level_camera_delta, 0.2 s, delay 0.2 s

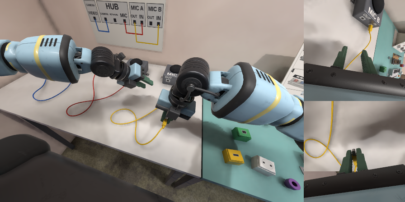R 53 362 228, -21 98 6, 93 22 -30, 12. L -23 329 394, 64 70 32, 77 -59 -24, 36. Base. Camera 434, 0 75 66, 100 0 0

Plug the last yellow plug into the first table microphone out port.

R482495582511501531488 L495501490498500492500
